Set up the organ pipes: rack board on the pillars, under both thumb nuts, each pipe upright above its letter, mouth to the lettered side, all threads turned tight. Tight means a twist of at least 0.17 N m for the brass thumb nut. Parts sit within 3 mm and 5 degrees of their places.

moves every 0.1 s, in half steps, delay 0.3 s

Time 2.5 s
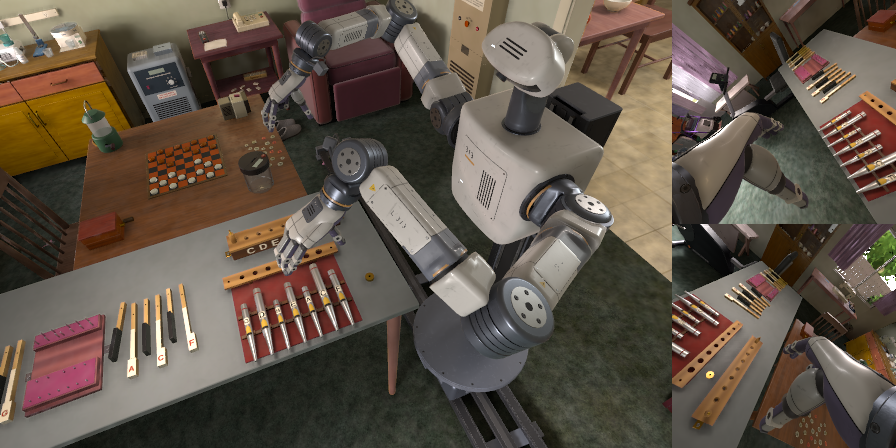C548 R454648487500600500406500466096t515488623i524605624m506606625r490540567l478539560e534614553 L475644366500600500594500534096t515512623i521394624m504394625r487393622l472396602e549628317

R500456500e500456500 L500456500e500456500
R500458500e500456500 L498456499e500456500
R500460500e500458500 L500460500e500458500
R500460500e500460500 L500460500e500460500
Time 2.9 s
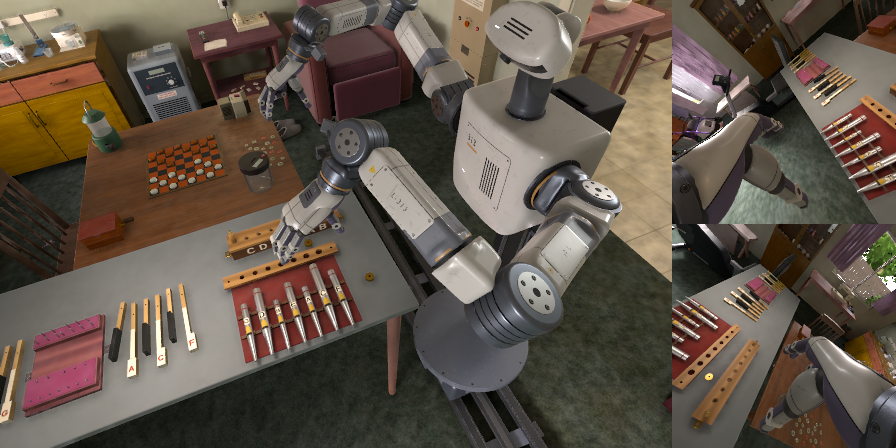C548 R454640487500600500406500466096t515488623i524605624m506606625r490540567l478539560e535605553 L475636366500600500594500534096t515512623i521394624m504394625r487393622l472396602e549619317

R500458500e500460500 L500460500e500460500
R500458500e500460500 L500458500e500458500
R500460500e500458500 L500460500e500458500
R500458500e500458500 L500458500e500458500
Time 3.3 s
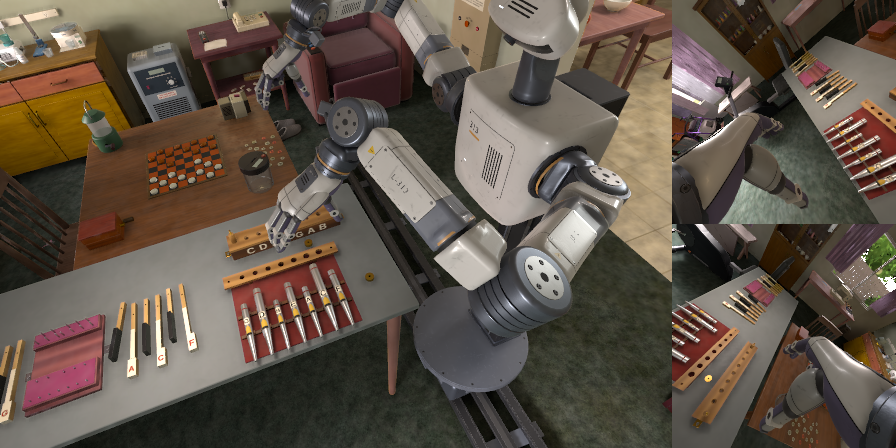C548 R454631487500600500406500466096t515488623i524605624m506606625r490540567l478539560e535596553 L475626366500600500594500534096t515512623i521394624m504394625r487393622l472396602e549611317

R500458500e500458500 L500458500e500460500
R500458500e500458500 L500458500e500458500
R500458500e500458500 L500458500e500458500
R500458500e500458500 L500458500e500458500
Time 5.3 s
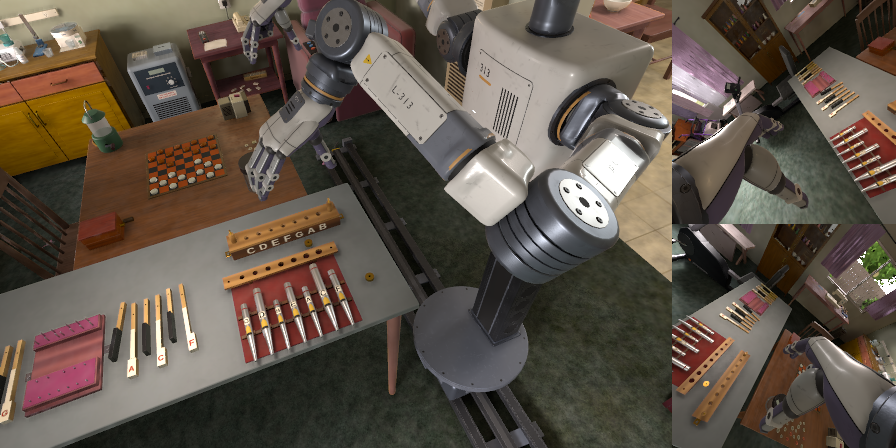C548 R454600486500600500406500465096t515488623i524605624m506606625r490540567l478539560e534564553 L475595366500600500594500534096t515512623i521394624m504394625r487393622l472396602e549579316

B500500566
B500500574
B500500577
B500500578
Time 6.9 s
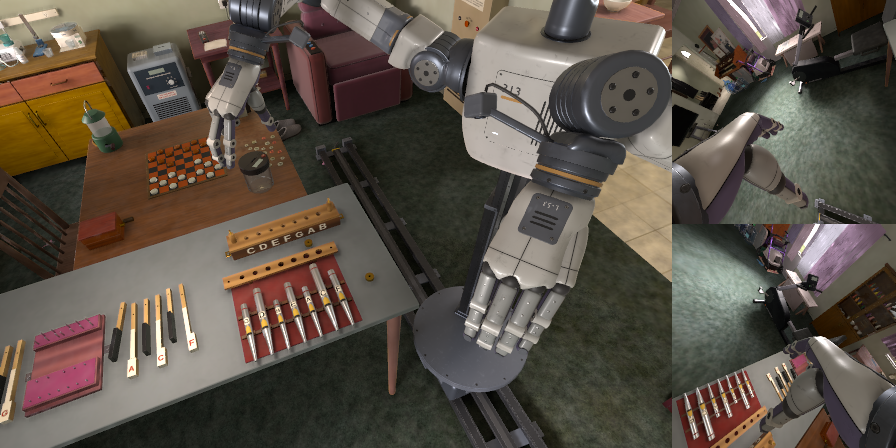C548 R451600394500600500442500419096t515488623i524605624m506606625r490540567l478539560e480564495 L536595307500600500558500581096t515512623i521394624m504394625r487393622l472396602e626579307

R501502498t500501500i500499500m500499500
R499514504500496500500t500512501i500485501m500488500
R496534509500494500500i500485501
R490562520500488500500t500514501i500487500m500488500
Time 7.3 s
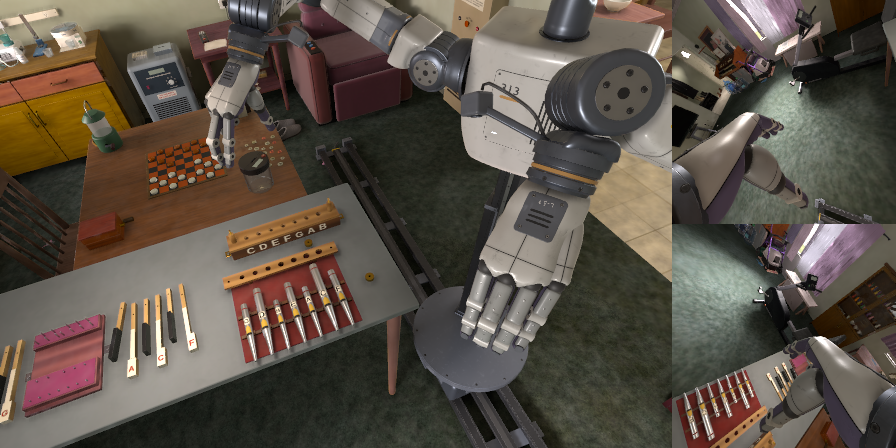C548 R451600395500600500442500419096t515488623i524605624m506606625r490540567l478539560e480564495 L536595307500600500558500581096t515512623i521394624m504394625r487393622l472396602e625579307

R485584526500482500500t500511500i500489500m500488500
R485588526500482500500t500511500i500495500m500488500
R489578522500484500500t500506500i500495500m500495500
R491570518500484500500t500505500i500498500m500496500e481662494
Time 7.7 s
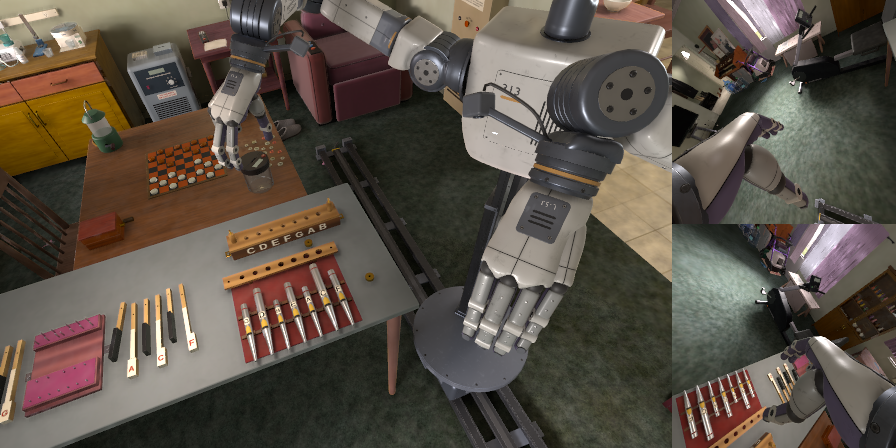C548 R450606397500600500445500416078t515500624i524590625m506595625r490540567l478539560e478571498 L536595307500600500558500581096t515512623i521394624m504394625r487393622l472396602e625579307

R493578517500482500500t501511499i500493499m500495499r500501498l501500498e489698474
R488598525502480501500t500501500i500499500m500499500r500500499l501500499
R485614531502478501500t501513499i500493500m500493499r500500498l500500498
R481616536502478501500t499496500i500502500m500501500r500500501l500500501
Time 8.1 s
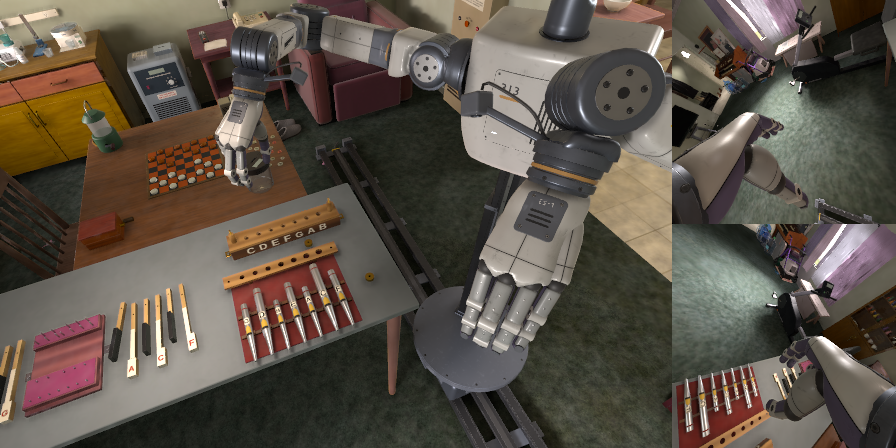C548 R448622401500600499456499410060t515510624i524584625m506585625r490540567l478539560e474598500 L536595307500600500558500581096t515512623i521394624m504394625r487393622l472396602e625579307

R483616536501476498500i500502500
R484614535500476500500
R485616533500476500500
R484612530501476503500
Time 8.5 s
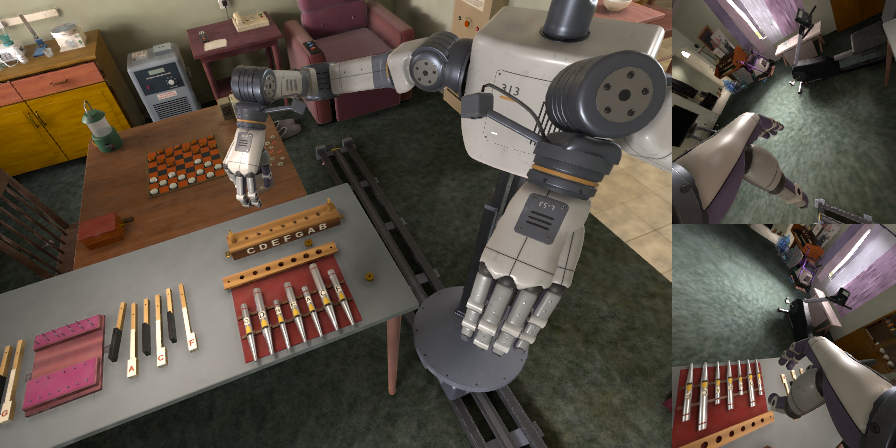C548 R445643407500600500469500405045t516519624i524578625m506579625r490540565l478539559e479631498 L536595307500600500558500581096t515512623i521394624m504394625r487393622l472396602e625579307

R484614530502476501500
R485614531500476500500
R485614533500476500500
R485614533500476500500
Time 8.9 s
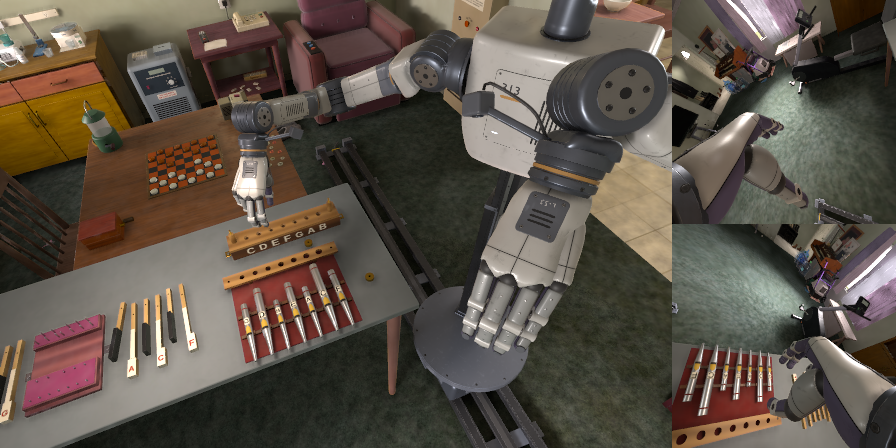C548 R442666413500600500486500401055t515512624i524582625m506582625r490540566l479539560e488643500 L536595307500600500558500581096t515512623i521394624m504394625r487393622l472396602e625579307

R483614532499476502500
R484614530499476502500
R484614530499476502500
R485616533502474501500
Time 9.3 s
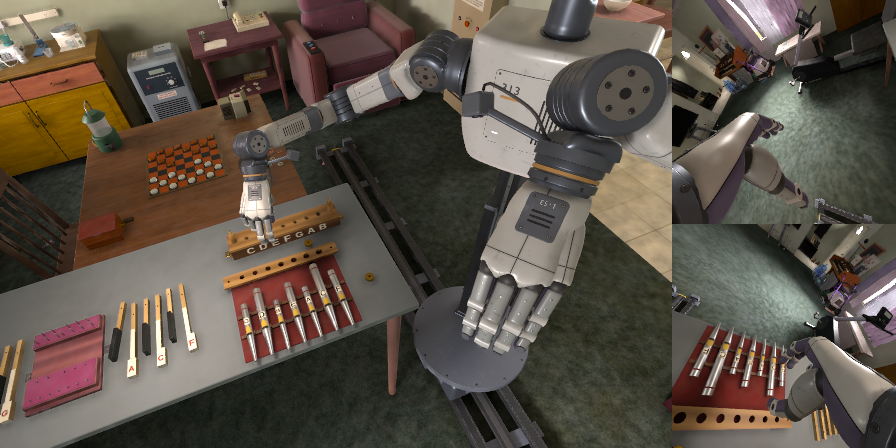C548 R439689420501600500502500400055t515512624i524582625m506582625r490540566l479539560e493649500 L536595307500600500558500581096t515512623i521394624m504394625r487393622l472396602e625579307

R485612531502476501500
R484606530502476501500
R488586523499482502500
R491560518499486502500
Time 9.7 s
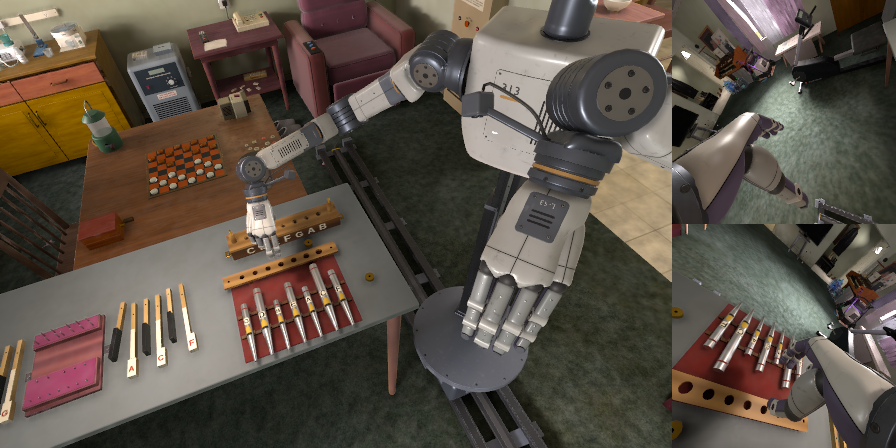C548 R436709425500600500517499401055t515512624i524582625m506582625r490540566l479539560e494654494 L536595307500600500558500581096t515512623i521394624m504394625r487393622l472396602e625579307

R496534509
hold
hold
hold
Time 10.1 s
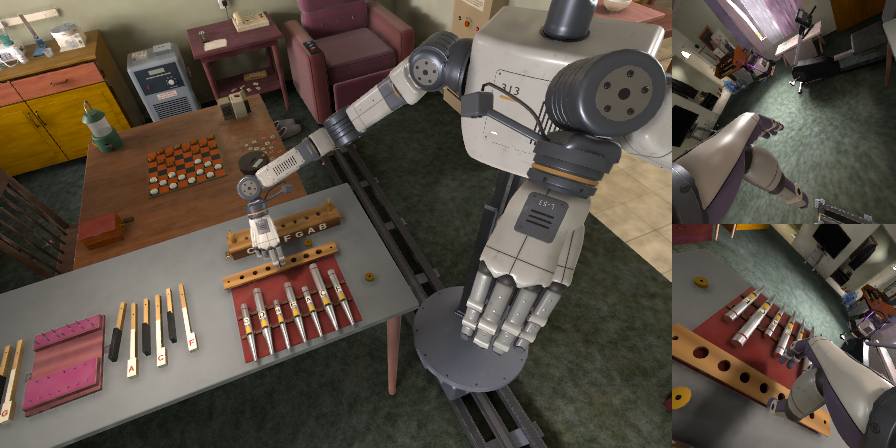C548 R433729431500600500531500405055t515512624i524582625m506582625r490540566l479539560e492658486 L536595307500600500558500581096t515512623i521394624m504394625r487393622l472396602e625579307

R499500502
hold
hold
R500502500
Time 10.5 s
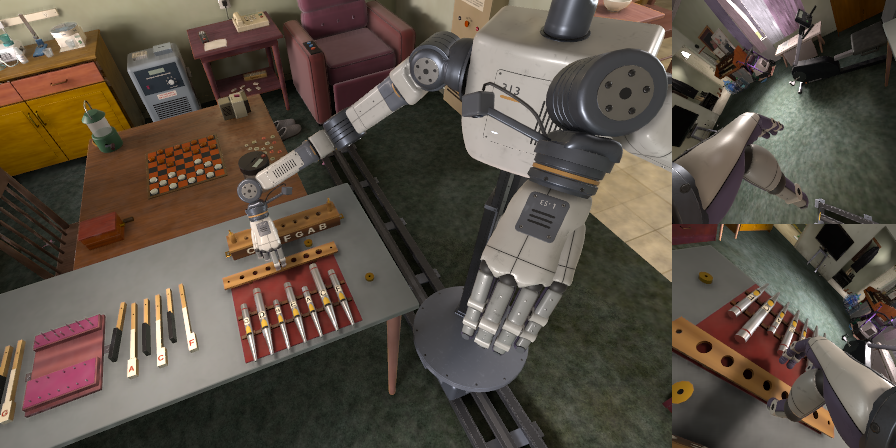C548 R433732432500600500533500406055t515512624i524582625m506582625r490540566l479539560e491658485 L536595307500600500558500581096t515512623i521394624m504394625r487393622l472396602e625579307

R499510502
R499522502
R497538501501500498500
R497550501t500506500i500494500m500495500
R500546500i500489500m500489500
R500534500
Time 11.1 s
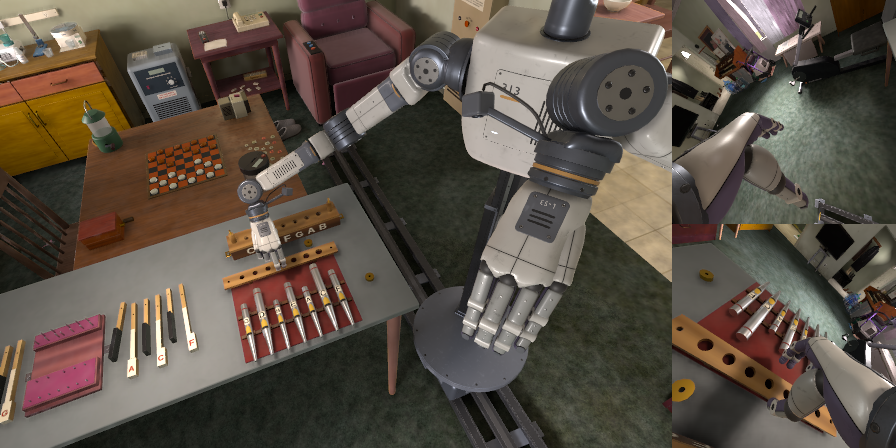C548 R433734432500600500533500406055t515512624i524582625m506582625r490540566l479539560e491659483 L536595307500600500558500581096t515512623i521394624m504394625r487393622l472396602e625579307

R500518500t500504500i500495500m500496500
Rt501507500i500498500m500499500l500500499
Rt502525495i499490498m500491497r500500497l500500498
Rt504540487i498481495m500482494l501500497
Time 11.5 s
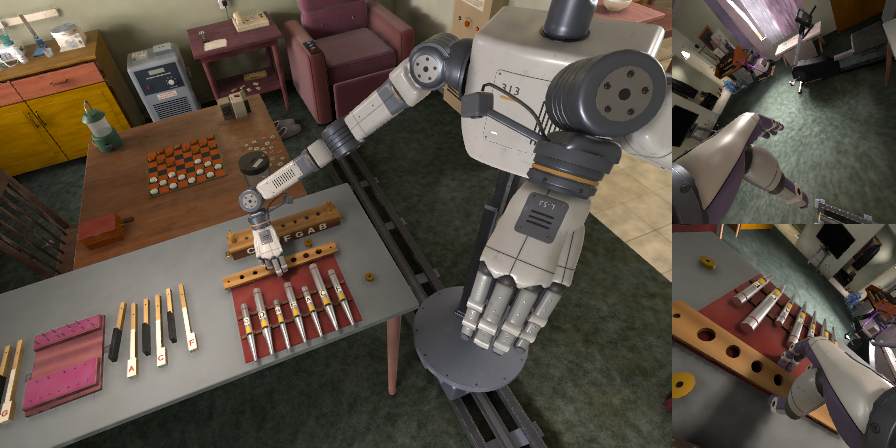C548 R433742432501600500533500406042t515517624i524574625m506574625r490540566l479539560e490660477 L536595307500600500558500581096t515512623i521394624m504394625r487393622l472396602e625579307

Rt505544483i498478493m499479492r500500497
Rt505544483i497476493m499478492r500500497l501501497
Rt504541484i497477493m499479492r500500497
Rt504537487i498480495m500482494l501501498
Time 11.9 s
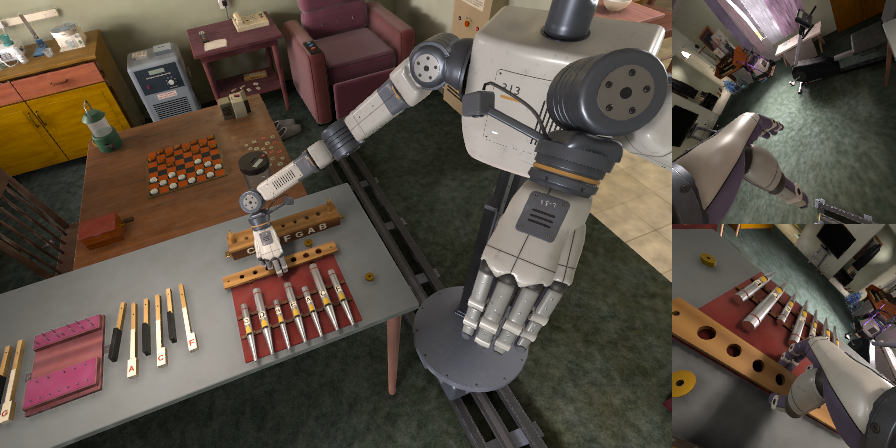C548 R433743432500600500533500406038t515520624i524573625m506573625r490540564l478539558e490661476 L536595307500600500558500581096t515512623i521394624m504394625r487393622l472396602e625579307

Rt503531490i499484496m500485495r500500497l500500498
R500500500t503524494i499487498m500489497l500500498
R500492500t502518496i499490498m500491498r500501497l500500498
R500478500t501514498i499492499m500493499l500501498
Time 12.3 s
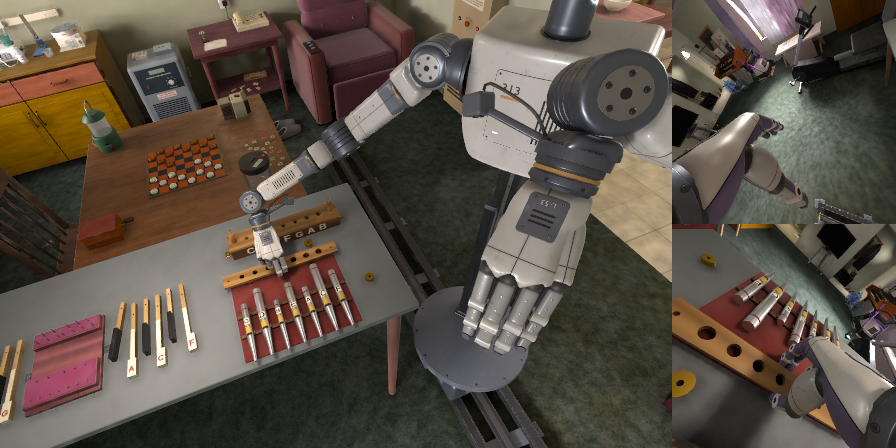C548 R433743432500600500533500406038t514520624i523572625m506572625r490540561l479540555e490661476 L536595307500600500558500581096t515512623i521394624m504394625r487393622l472396602e625579307

R498454499t501510498i500494499m500494499r500501498l500501498
R501434498t501510499m500495499r500501498
R500424500t501514497i499493498m500494498l500501499
R500426500t501520496i499490498m499491497r500502499
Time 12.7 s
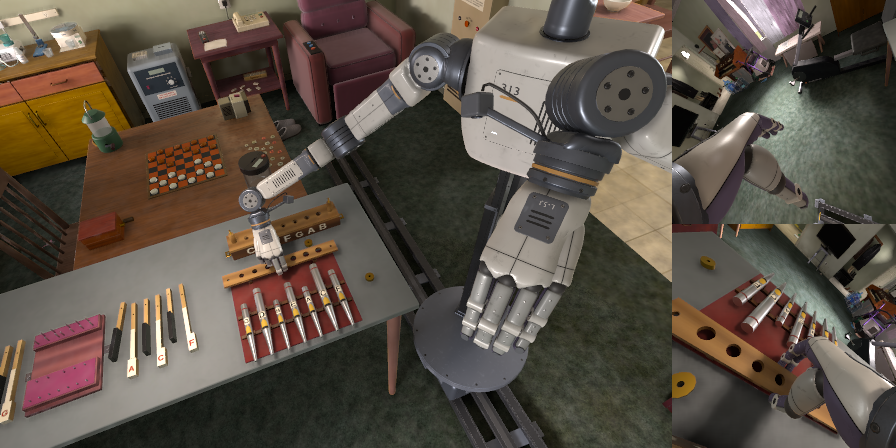C548 R433740432500600500533500406039t515518624i524573626m506573625r490541558l478541552e490660478 L536595307500600500558500581096t515512623i521394624m504394625r487393622l472396602e625579307

R500444500t502524494i499488497m499489496
R500464500t502529493i499486497m499487496
R500482500t503530492i498485497
Rt503529492
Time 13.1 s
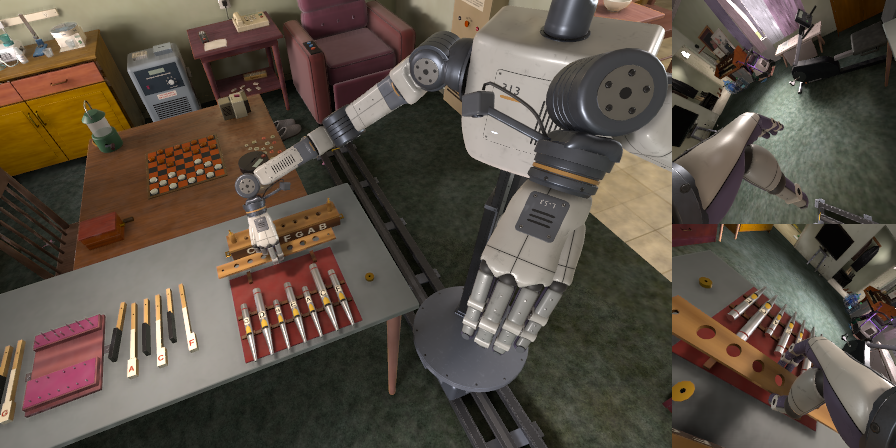C548 R433726432500600500533500406039t515518624i524572625m506572625r490542556l478542551e491657486 L536595307500600500558500581096t515512623i521394624m504394625r487393622l472396602e625579307

Rt503528493i498486497
Rt502525494i499487497m500488496
Rt502523494i499488497m500489496
R500498500500502500500t502519496i499490498m500491498
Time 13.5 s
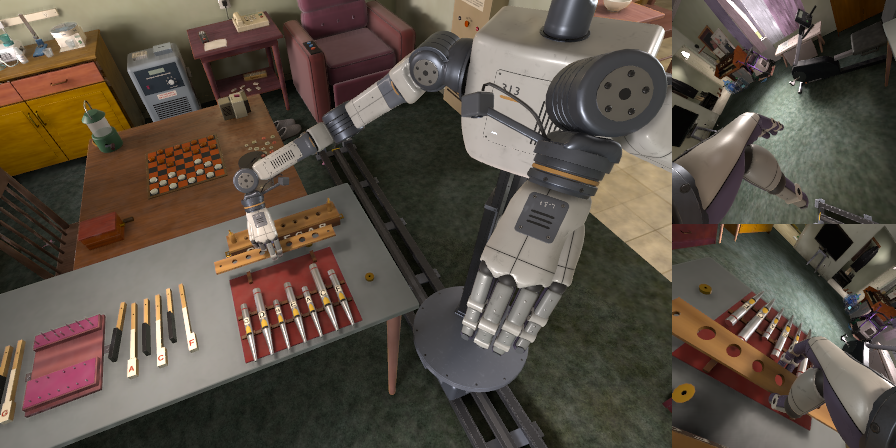C548 R433723432500600500533500406038t515519624i524572626m506572625r490543556l478542551e491656489 L536595307500600500558500581096t515512623i521394624m504394625r487393622l472396602e625579307

R499496502500508500500t501517496i499491498m500492498
R500492506500516500500t501517497i499492498
R499486513500528500500t501516497
R500482515500536500500t502519496i499491498
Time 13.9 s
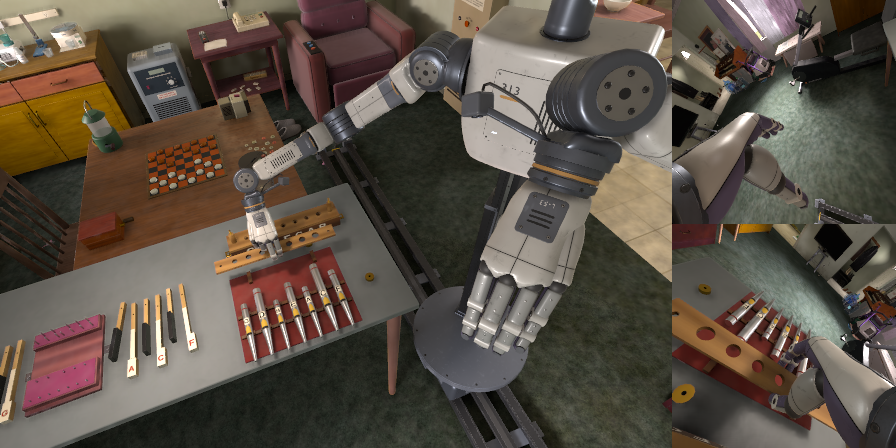C548 R433722432500600500532500405039t515519624i524572626m506572625r490543556l478542551e491656489 L536595307500600500558500581096t515512623i521394624m504394625r487393622l472396602e625579307

R501480518500540500500t502522495i499489498m499490497
R501480518500540500500t502524494m499489496
R500480517500542500500t502525494i499488497
R500484517500542500500e532496539
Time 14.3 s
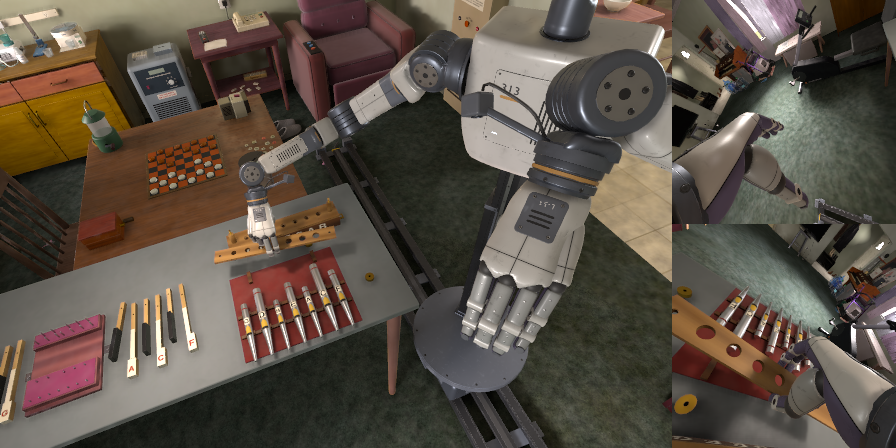C548 R433720434501600500512500401039t515518624i524572625m507573625r490543556l478542551e495656494 L536595307500600500558500581096t515512623i521394624m504394625r487393622l472396602e625579307

R500490517500542500500
R501496518502542501500
R502498516500542500500
R501500518500542500500
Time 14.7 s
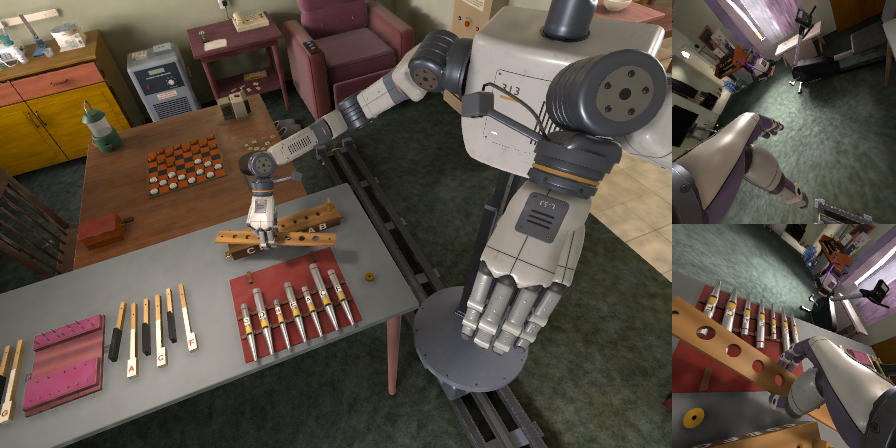C548 R433716438501600500484500401038t515519624i524572625m506572625r490543556l478542551e501656502 L536595307500600500558500581096t515512623i521394624m504394625r487393622l472396602e625579307

R500500517500542500500
R500500517500542500500
R500500515500542500500
R500500517500542500500
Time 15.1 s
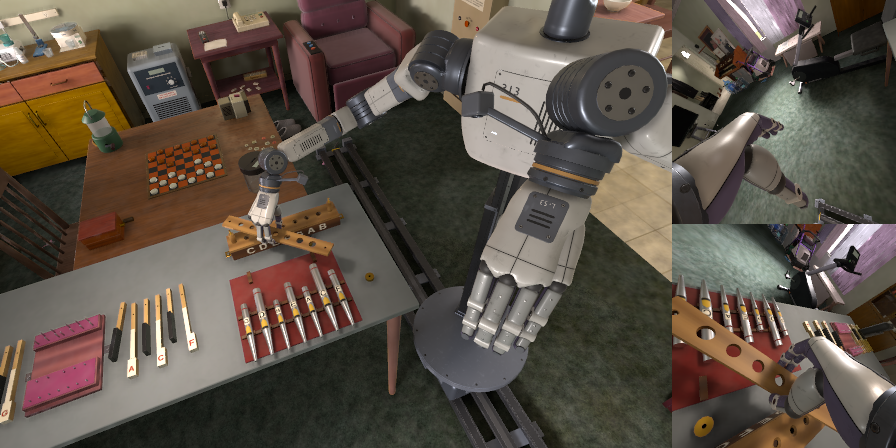C548 R433716442501600500456500410038t515519624i524572625m506572625r490543556l478542551e508656506 L536595307500600500558500581096t515512623i521394624m504394625r487393622l472396602e625579307

R501500518502542501500
R501500518503542499500
R500498515500542500500
R500498515500542500500
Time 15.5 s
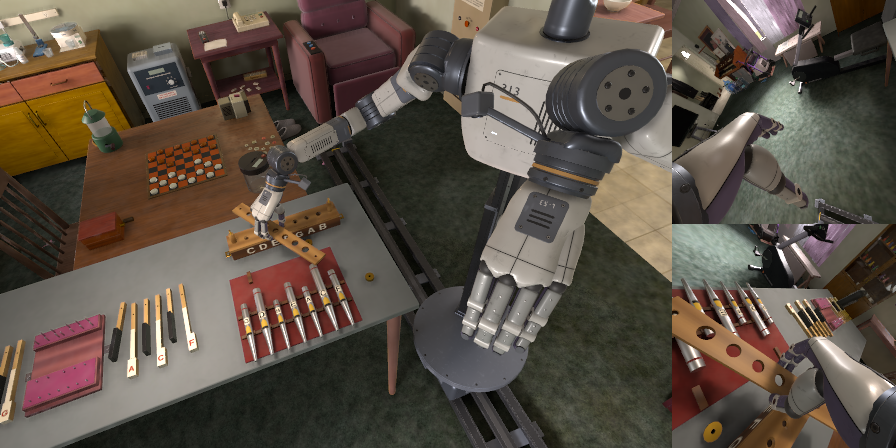C548 R433716445501600500432500427038t515519624i524572625m506572625r490543556l478542551e515659508 L536595307500600500558500581096t515512623i521394624m504394625r487393622l472396602e625579307

R501500518500542500500
R500500517500542500500
R500500515500542500500
R500500515503542499500
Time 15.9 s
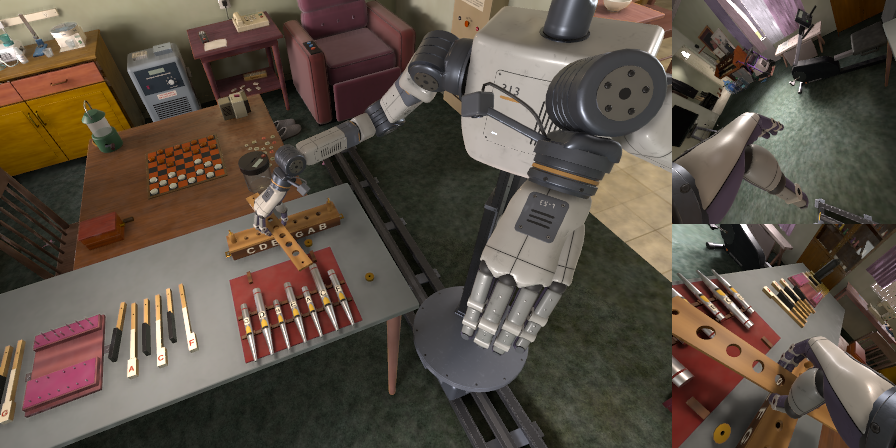C548 R433716448501600500414501450038t515519624i524572625m506572625r490543556l478542551e522664505 L536595307500600500558500581096t515512623i521394624m504394625r487393622l472396602e625579307

R500500515503540499500
R500500517500540500500
R500500517500542500500
R501498518500542500500
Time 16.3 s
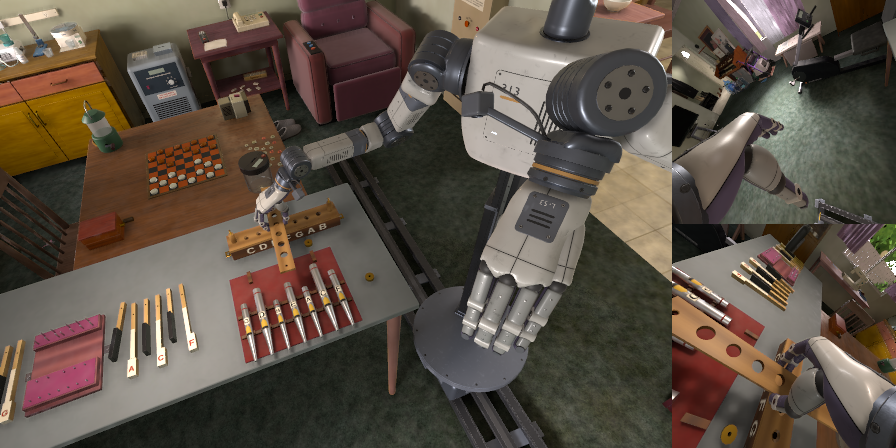C548 R433716452501600500403501476038t515519624i524572625m506572625r490543556l478542551e528671499 L536595307500600500558500581096t515512623i521394624m504394625r487393622l472396602e625579307

R502498516502542501500t503526493i498488497m500488496
R500500515502542501500
R500500517501542498500
R500500517501542498500
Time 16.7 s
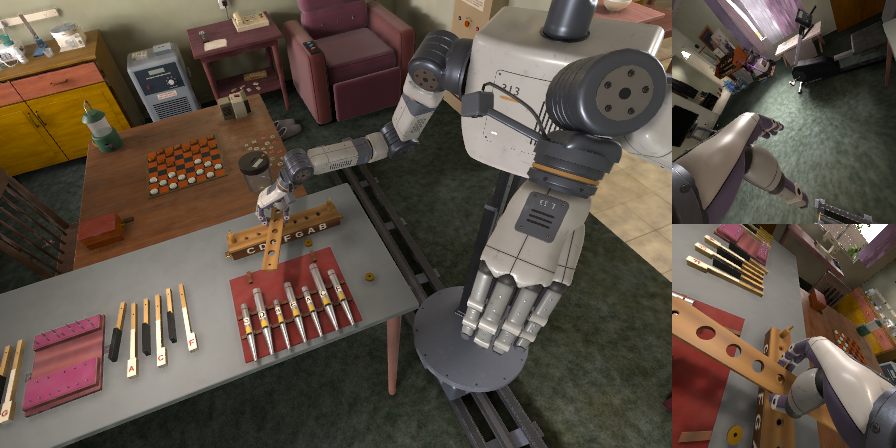C548 R433716455501600499400501502038t515519624i524572625m506572625r490543556l478542551e531676491 L536595307500600500558500581096t515512623i521394624m504394625r487393622l472396602e625579307

R500500517500542500500
R500500517502542501500
R501500518502540501500t502525494
R500502515501540498500
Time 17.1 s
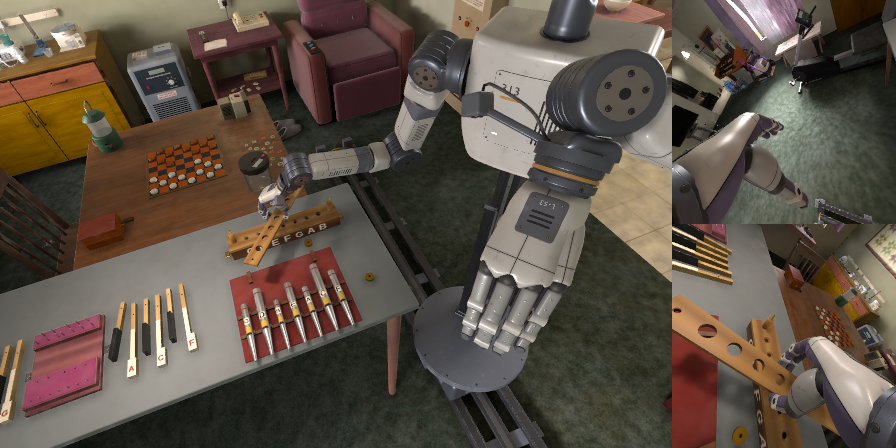C548 R433716459502600499406502534038t516519624i524572625m506572625r490543556l478542551e532679483 L536595307500600500558500581096t515512623i521394624m504394625r487393622l472396602e625579307

R500504515501542498500t501524494m500489496
R500504517500542500500
R500504515502542501500t501522495i499489498m500490497
R500506515502540501500
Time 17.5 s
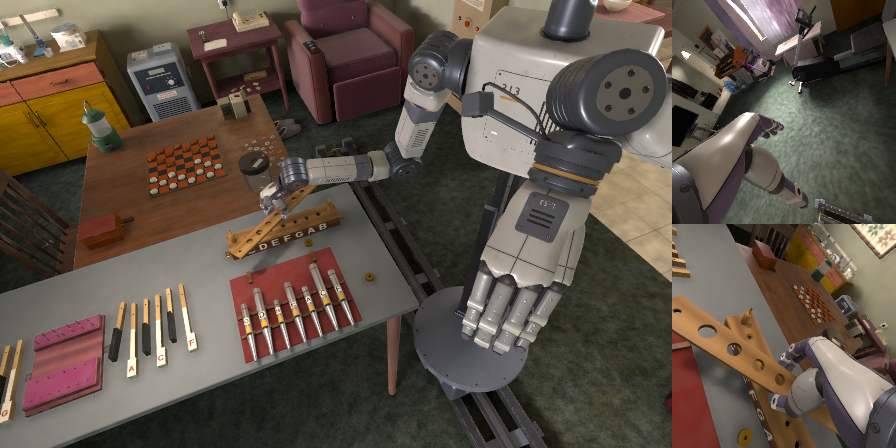C548 R433716462502600499419502559038t516519624i524572625m506572625r490543556l478542551e532682474 L536595307500600500558500581096t515512623i521394624m504394625r487393622l472396602e625579307

R500504515500542500500
R501504518501542498500m499490497
R500502515501540498500t501521495
R499504513502532501500
